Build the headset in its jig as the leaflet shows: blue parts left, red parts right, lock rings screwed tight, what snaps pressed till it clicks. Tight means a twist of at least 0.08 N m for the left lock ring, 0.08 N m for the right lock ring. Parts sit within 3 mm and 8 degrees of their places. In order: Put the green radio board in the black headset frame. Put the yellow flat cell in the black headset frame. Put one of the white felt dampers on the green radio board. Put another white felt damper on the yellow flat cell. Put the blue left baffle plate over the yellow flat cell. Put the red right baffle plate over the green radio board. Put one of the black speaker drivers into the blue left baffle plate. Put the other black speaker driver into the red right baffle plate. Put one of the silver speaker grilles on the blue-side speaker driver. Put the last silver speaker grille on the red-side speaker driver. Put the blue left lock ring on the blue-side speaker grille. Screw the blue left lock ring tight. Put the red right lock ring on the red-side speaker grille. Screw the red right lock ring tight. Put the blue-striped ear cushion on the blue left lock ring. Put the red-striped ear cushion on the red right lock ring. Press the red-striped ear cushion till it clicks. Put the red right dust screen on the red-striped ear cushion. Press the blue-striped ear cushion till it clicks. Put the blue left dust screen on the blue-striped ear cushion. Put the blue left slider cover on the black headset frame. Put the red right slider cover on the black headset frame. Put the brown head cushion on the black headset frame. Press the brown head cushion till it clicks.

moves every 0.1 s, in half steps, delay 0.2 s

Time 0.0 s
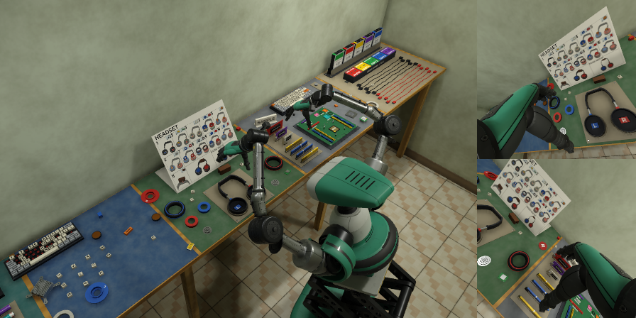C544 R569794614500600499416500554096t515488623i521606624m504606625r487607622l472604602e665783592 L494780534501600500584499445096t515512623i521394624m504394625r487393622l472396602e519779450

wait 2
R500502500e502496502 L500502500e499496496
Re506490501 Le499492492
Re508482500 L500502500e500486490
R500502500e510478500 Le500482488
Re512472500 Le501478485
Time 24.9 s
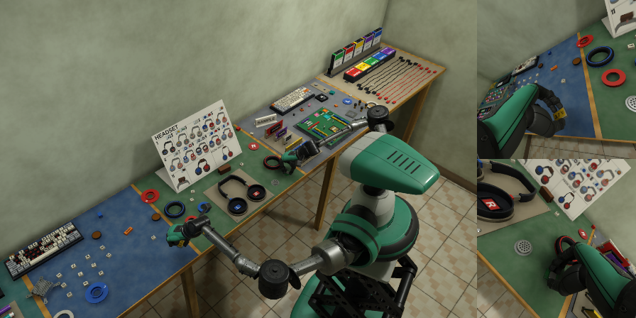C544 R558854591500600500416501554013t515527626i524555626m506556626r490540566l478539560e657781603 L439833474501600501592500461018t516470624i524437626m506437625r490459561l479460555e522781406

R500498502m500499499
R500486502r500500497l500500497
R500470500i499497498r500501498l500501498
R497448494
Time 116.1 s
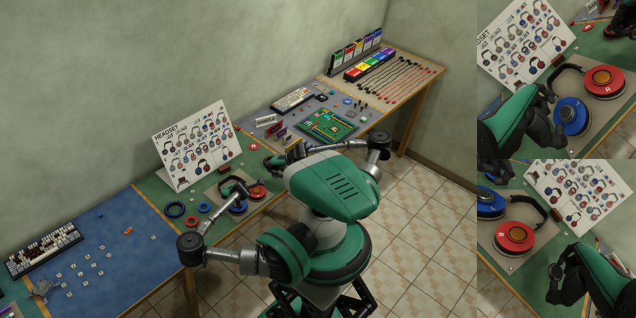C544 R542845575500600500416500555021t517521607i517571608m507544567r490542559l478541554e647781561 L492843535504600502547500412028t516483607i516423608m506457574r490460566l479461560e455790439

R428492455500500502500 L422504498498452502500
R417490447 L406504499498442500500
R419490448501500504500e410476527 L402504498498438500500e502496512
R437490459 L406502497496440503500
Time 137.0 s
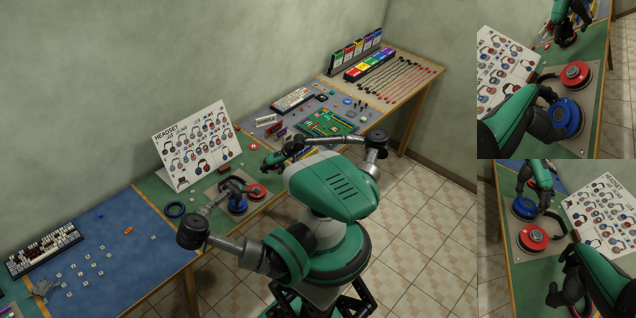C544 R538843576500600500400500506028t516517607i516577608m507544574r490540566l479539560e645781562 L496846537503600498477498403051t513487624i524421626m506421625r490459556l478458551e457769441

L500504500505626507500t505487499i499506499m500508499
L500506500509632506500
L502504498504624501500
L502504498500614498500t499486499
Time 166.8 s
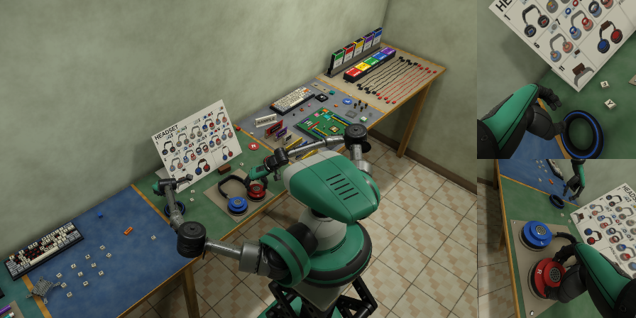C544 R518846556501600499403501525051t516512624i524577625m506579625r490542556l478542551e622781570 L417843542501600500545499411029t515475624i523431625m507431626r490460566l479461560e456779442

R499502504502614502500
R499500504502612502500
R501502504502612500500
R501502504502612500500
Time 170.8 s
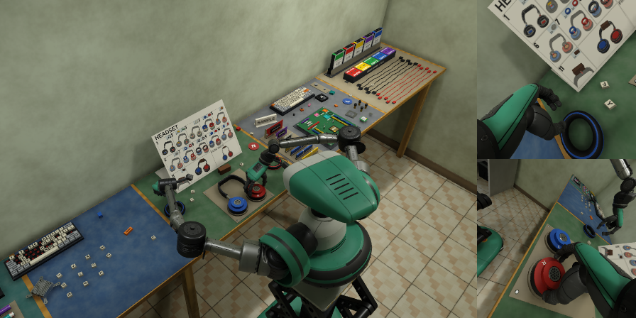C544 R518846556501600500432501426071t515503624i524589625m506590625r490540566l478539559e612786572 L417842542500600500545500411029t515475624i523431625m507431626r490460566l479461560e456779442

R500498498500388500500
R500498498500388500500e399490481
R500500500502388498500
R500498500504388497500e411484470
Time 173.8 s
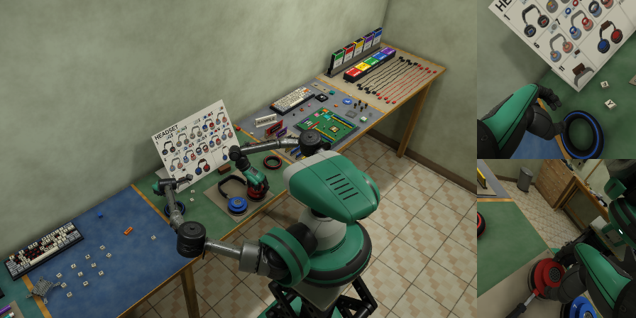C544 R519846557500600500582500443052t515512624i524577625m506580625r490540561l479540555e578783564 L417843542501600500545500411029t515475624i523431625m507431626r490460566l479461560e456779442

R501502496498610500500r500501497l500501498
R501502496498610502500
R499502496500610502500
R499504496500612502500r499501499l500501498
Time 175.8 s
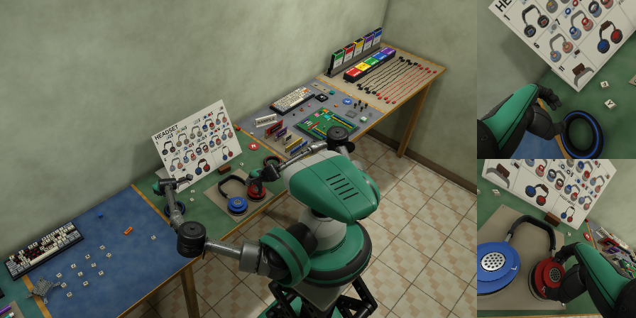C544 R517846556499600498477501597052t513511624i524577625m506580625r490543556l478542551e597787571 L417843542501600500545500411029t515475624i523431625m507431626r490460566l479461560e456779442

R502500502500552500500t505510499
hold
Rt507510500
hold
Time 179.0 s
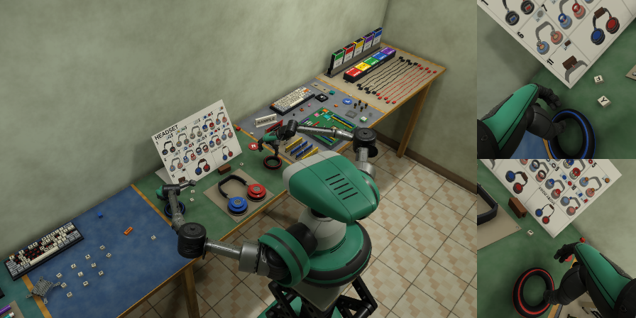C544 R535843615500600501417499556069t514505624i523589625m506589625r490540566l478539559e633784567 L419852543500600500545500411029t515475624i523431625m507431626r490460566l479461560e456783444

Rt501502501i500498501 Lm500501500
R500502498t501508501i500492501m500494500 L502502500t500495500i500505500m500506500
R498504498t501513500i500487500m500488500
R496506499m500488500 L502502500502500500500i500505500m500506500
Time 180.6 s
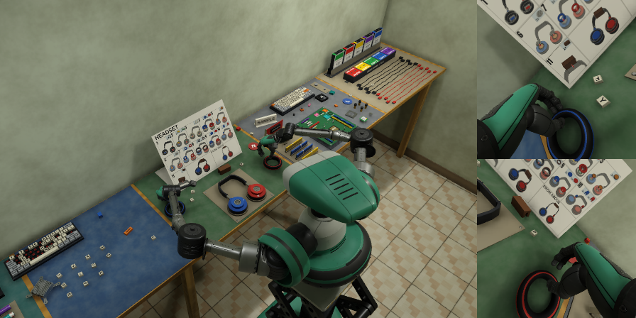C544 R533849614500600500416500555030t515525624i523569626m506569626r490540566l478539560e631786568 L419853543500600501545501411013t515469625i524440625m506441626r490460562l479461556e456783443

R500518500 L500442498e501470494
R502510498 L500438498
L502450500
R500500500 L500470500
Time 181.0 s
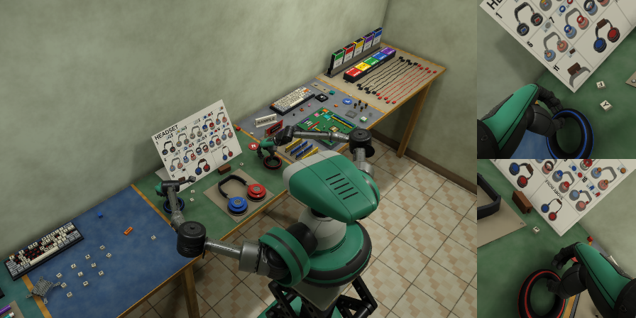C544 R533853614500600499416500555029t515525624i523569626m506569626r490540566l478539560e630786568 L419843543500600501545501411013t515469625i523440626m506441626r490459561l478460555e456778442

L500488500
hold
hold
hold
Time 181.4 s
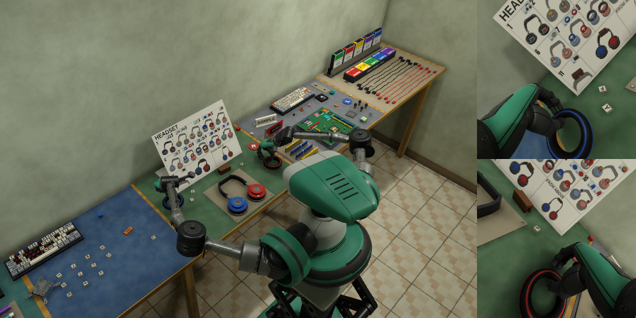C544 R533853614500600499416500555029t515525624i523569626m506569626r490540566l478539560e630786568 L419839543500600501545501411012t515469625i523440626m506441626r490459561l478460555e456777442

hold
R502500500t500505500i500494500m500495500
R502500502502500500500
Ri500494500m500494500
Rt499504500i500494500m500494500
Rt499504500i500494500m500495500
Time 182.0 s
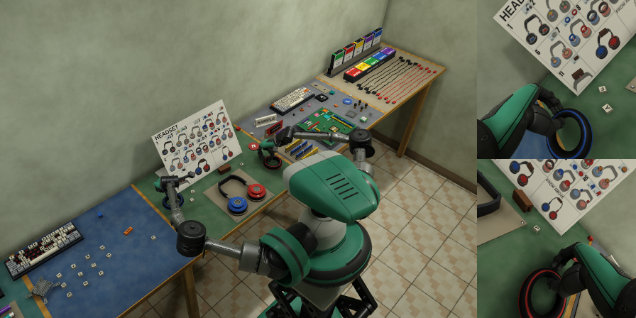C544 R533853614500600500416500555020t516529624i523563626m506564626r490540566l478539560e630786568 L419839543500600501545501411012t515468625i523440626m506442626r490459561l478460555e456777442

R500500500t500504500i500494500m500494500
Rt500499500i500499500m500494500
Rt501505499i500497499m500498499r500500499l501500499
Rt501508498m500499498r500500497l501500497
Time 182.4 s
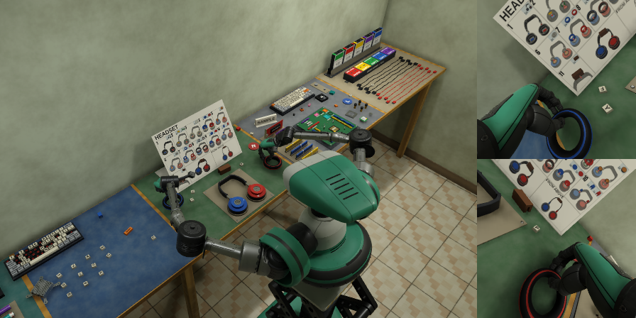C544 R533853614500600500416500555014t515530625i524559626m506559626r490540566l478539560e630786568 L419839543500600501545501411012t515468625i523440626m506442626r490459561l478460555e456777442

Ri499497499
Rt500509498i499495499m500497499r500500497
Rt500508498m500496499r500500497l500500498
R502496500r500500497l500500498
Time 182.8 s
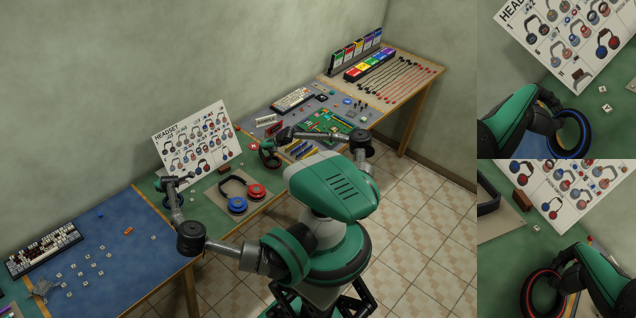C544 R533853614500600500416500555013t515531625i524559626m506560625r490540563l479539557e630786568 L419839543500600501545501411012t515468625i523440626m506442626r490459561l478460555e456777442

R502488500
R500470498t501507498r500501498l500501498
R497452496
R493440485
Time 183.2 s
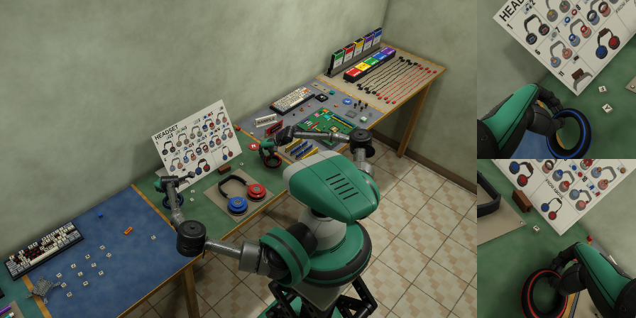C544 R533851614500600500416500555012t514531625i524558626m506559626r490540560l479540555e631786568 L419839543500600501545501411012t515468624i523440626m506442626r490459561l478460555e456777442

R486440468
R473454442
R460470420e490480502
R453482403
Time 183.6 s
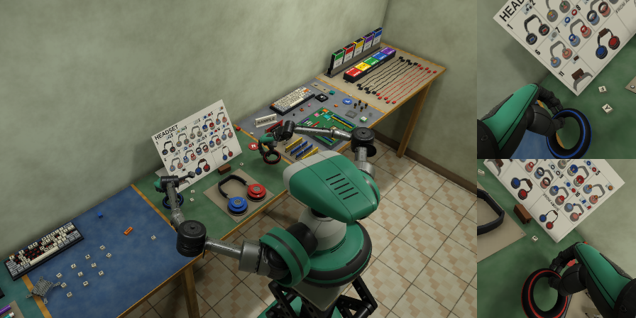C544 R530839608500600501416499555012t515532624i524558626m506559626r490541560l479541554e631783568 L419839543500600501545501411012t515468624i523440625m506442625r490459561l478460555e456777442

R450486398
R450492396
R450490398
R451490401e451488509
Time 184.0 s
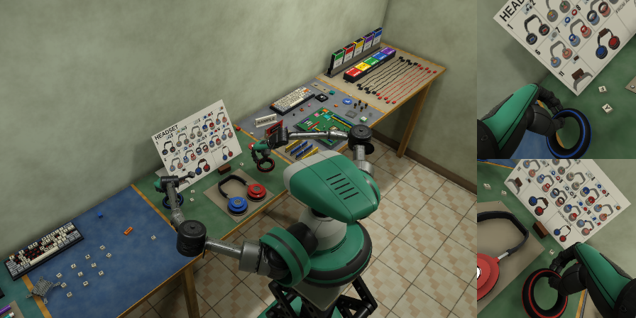C544 R520836587500600500416500555011t515532624i524558626m506559626r490541560l479541554e626781569 L419839543500600501545501411012t515468624i523440625m506442625r490459561l478460555e456777442

R456490407e449486508
R466492429e456486504 Lt499496499i500502499m500501500
R477492453e468492502
R490496478
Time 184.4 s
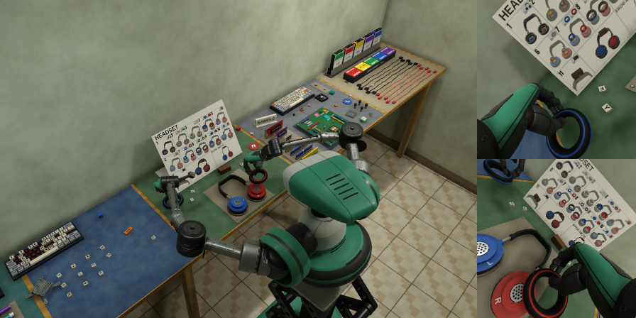C544 R511835569500600500416500555011t515532624i524557626m506559626r490541560l479541554e616778571 L419839543500600501545501411012t515468624i523441625m506442626r490459561l478460555e456777442

hold
hold
hold
R499506494500500498500
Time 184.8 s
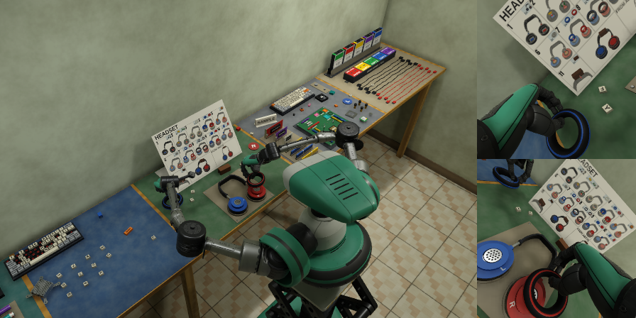C544 R510834566500600500416500555011t515532624i524557626m506558626r490541560l479541554e614778571 L419839543500600501545501411012t514468624i523441625m506441626r490459561l478460555e456777442

R498516488
R497526482499500496500
R498532480499500496500t502507499r499501499
R499534486
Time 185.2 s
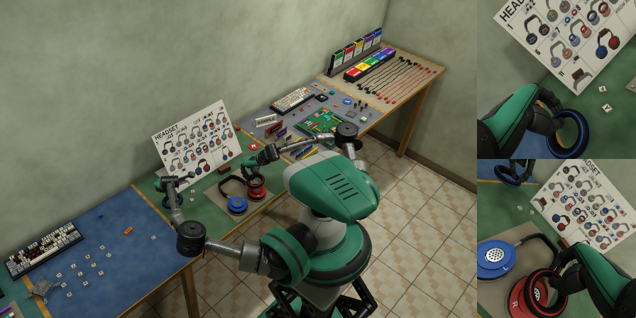C544 R509837564502600500416501555011t515532624i524557626m506558625r490541560l479541554e613779571 L419839543500600501545501411011t514468624i523441625m506441626r490459561l478460555e456777442

R501530494
R500522498
R500514500
hold
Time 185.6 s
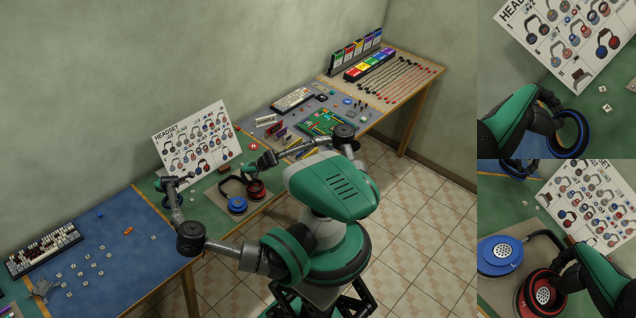C544 R509843562503600499416503555010t515533625i524557626m506558626r490542559l478541554e611781571 L419839543500600501545501411011t514468624i523441625m506441626r490459561l478460555e456777442

R500508500
Lt501495499i500502500m500503499
hold
Rt502504499i499497499m500498499
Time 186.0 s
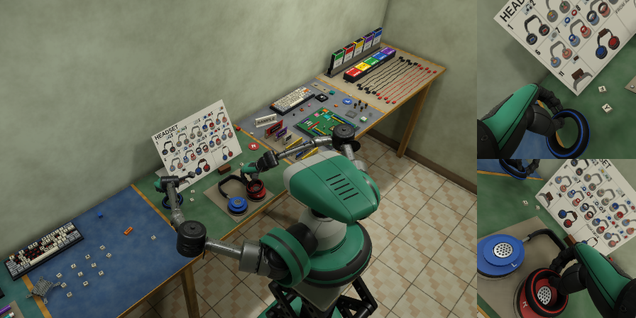C544 R509843562503600499416503555010t515533625i524557626m506558626r490542559l478541554e611781571 L419839543500600501545501411011t515468624i524441625m506441626r490459561l478460555e456777442

R500504500t501501500i500499500m500499500
R500500500t500499500i500501500m500501500
R500498500t500498500i500501500m500501500
R500496500t500497500i500502500m500502500
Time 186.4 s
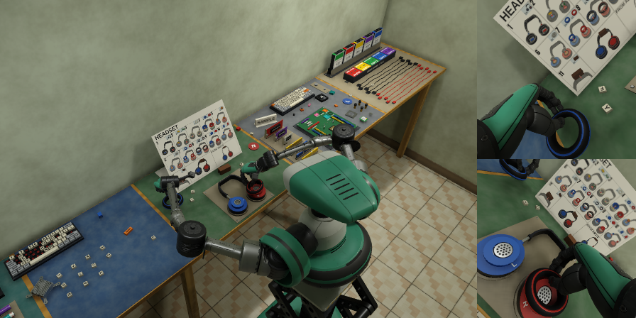C544 R509843562503600499416503555011t515532625i524558626m506559626r490542559l478541554e611781571 L419839543500600501545501411011t515468624i524441625m507442626r490459561l478460555e456777442

Rt500497500i500503500m500503500
R502496500t500495500i500507500m500506500r500500501l500500501
R502494500t500490500i500512499m500510499r500500502l500500502
R500488500t500486500i500515499m500514499l500500503
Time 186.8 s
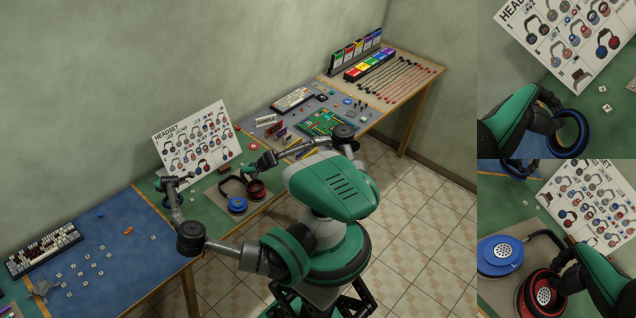C544 R509843562503600499416503555018t514529624i524562626m506563626r490542559l478541554e611781571 L419839543500600501545501411011t515468624i524441625m507442626r490459561l478460555e456777442

R500482500t501484500i500517500m500517500r500500502l500500502
R504482497t501484500i500516500m500517500r500500502l500500502
R509488494t500490500m500511500r500500502
R513494493r500500502
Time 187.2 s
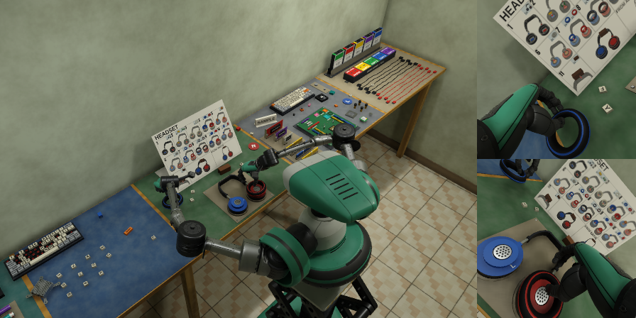C544 R509840562503600500416502555055t515511625i524582626m506582625r490541562l478541557e612780571 L419839543500600501545501411011t515468624i524441625m507442626r490459561l478460555e456777442

R515496491r500500502l501500501e510490498
R514498489r500500502e514494499
R516500489500500502500l501499501e512498498
R517502491r500499501
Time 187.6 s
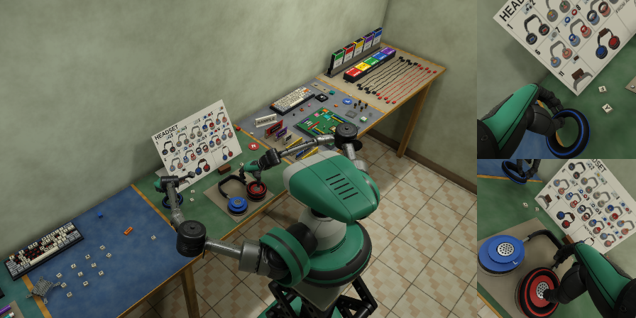C544 R512839560502600500416502555065t515506625i524587626m506587625r490541564l478541558e614779571 L419839543500600501545501411011t515468624i524441625m507442626r490459561l478460555e456777442

R517500491r500499501
R516500489l500499501
R516500489500500502500
R516500489
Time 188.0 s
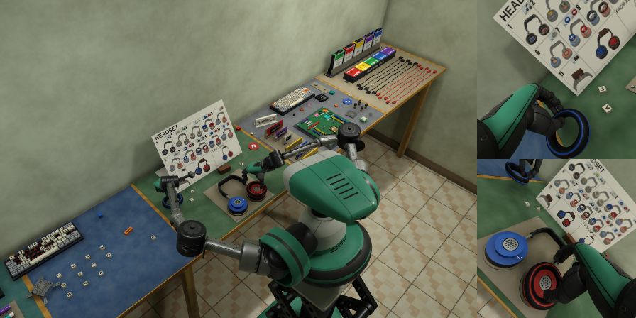C544 R515839558502600500416502555065t515506625i524587626m506587625r490540566l479539559e617779571 L419839543500600501545501411011t515467624i524441625m507442626r490459561l478460555e456777442

R513500491
R509500494
hold
hold
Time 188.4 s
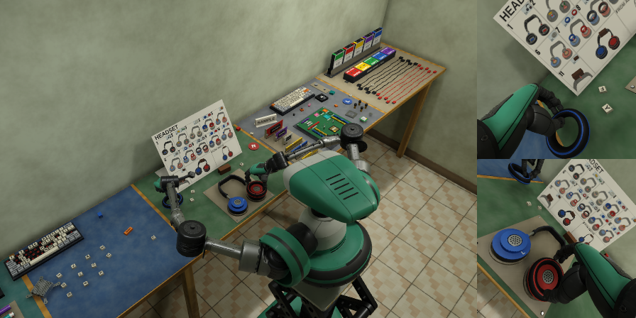C544 R518839556501600500416501555065t515506625i524587626m506587625r490540566l478539560e620780571 L419839543500600501545501411011t515467624i524441625m507442626r490459561l478460555e456777442

hold
R500504498
R500512498500500502500
R500518498
R500520498
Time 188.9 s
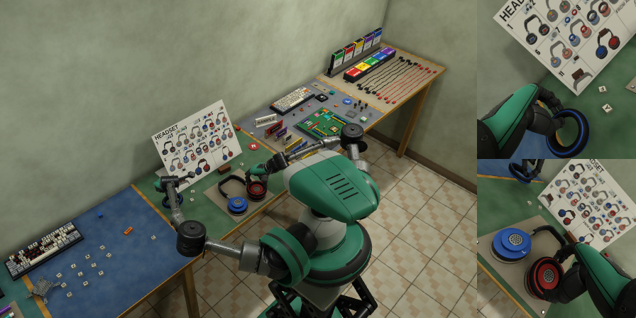C544 R518840556500600500416500555065t515506625i524587626m506587625r490540566l478539560e620781571 L419839543500600501545501411011t515467624i524441625m507442626r490459561l478460555e456777442

R502522498
R504526499t501501500
R504530499500500498500t501506500i500498500m500496500r500500499l501500499
R504534499r500500497l501500497
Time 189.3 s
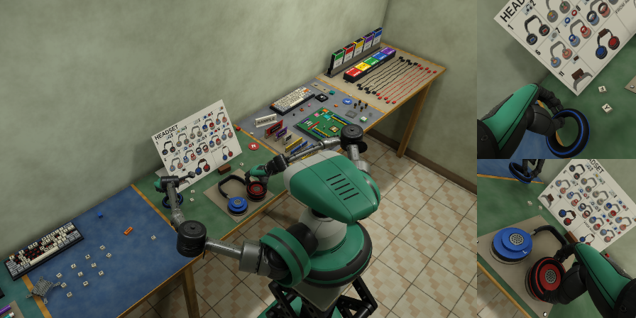C544 R517842556499600501416499555068t514505624i524587626m506589625r490540566l478539560e619781571 L419839543500600501545501411011t515467624i524441625m507442626r490459561l478460555e456777442

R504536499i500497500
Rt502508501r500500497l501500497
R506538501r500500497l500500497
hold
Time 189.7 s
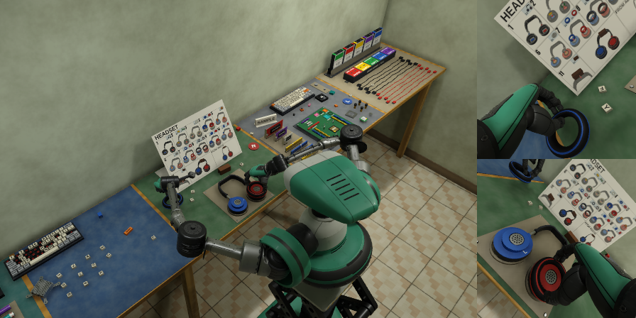C544 R517842556500600501416499555068t513504624i524585625m506588624r490540563l479539557e619782571 L419839543500600501545501411011t515467624i524441625m507442626r490459561l478460555e456777442

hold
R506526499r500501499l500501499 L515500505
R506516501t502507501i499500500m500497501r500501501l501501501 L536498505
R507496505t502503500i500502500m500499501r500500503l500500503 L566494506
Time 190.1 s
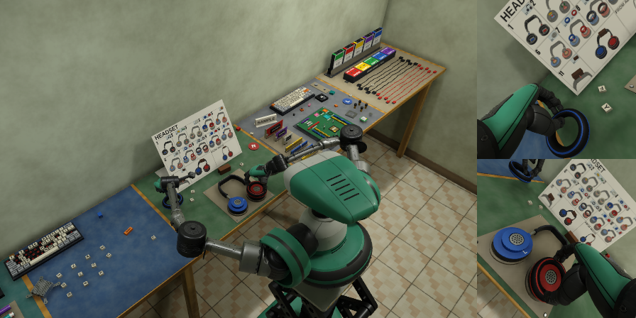C544 R517842556500600500416500555068t513504624i524585625m506589624r490540560l478539554e619782571 L420839543500600501545501411011t515467624i524441625m507442626r490459561l478460555e456777441

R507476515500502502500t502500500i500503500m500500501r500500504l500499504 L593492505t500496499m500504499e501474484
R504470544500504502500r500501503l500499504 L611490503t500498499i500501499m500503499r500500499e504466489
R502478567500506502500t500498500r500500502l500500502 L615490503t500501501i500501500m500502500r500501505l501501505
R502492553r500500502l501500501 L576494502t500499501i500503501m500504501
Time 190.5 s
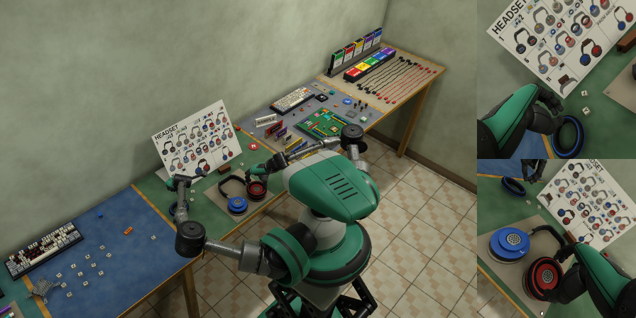C544 R518838560500600500417500556068t515506624i524588625m506588625r490541564l478539558e621780570 L437838544499600501546501411003t515463623i523443625m506446625r490459561l478460555e456772439

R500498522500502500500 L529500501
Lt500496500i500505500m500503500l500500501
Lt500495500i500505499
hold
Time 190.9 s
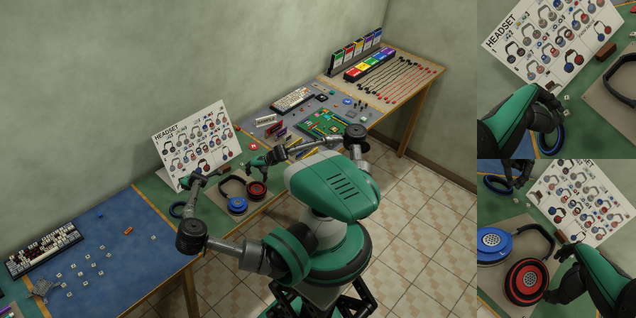C544 R518837567500600500418500557069t515505624i524588625m506589625r490541566l479539559e623780570 L447837544499600501546501411000t516462624i524446626m506449626r490460566l479461560e457770439

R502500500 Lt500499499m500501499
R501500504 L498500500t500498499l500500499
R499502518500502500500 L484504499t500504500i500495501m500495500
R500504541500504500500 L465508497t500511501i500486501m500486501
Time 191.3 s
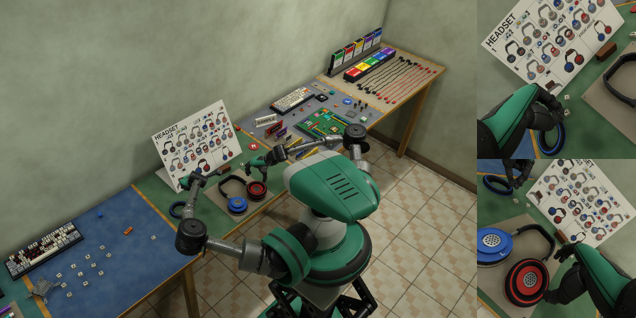C544 R518837567500600500418500557069t515505624i524588625m506589625r490541566l479539559e623780570 L447837544500600501546501411000t515460624i524449625m507450625r490460566l479461560e456770439

R501506569500506500500 L440514493t500515500i501482500m500482500
R503506591500508500500 L424518494i500487500l500500501
R502506607500510500500 L415520494
R501506612500510500500 L419518493
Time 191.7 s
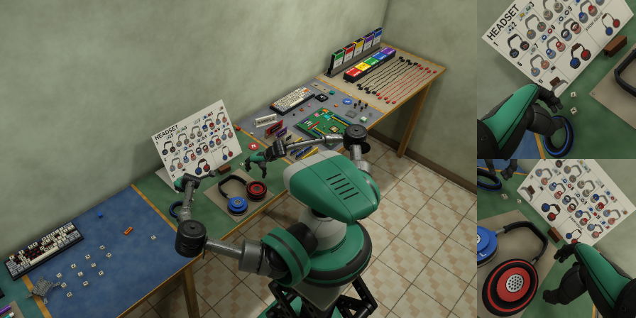C544 R518838580500600500420500560069t515505624i524588625m506589625r490541566l479539559e624781570 L436839543500600501546501411025t515473624i524433626m507433625r490460566l479461559e456773438

R501504612500510500500e484498503 L438514493500500500500
R503502611500510500500 L461508497
R503502613500510502500 L484504499
R503504611500510502500
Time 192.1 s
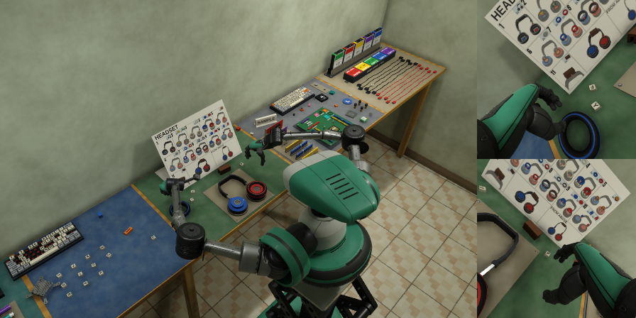C544 R518839603500600499425501566069t515505624i524588625m506589625r490541566l479539559e621782570 L423843542500600500545500411029t515475624i524431626m507431625r490460566l478461560e456778440

R501506612502510500500
R500510610502510500500
R501520602502510500500
R500526587502508502500
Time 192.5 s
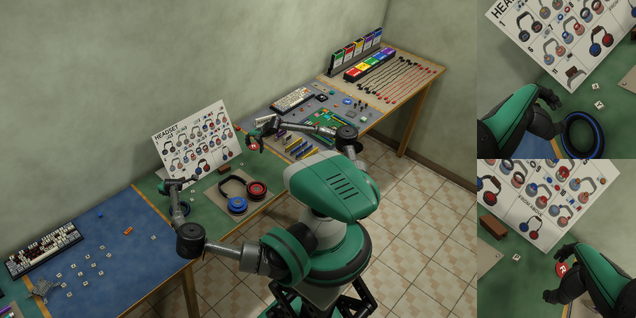C544 R519841626500600499430501571069t515505624i524588625m506589625r490541566l479539559e612784571 L422843542500600501545500411029t515475624i524431626m507431625r490460566l478461560e456778440

R500528563502506502500
R501522538
R499510516e482500499
hold
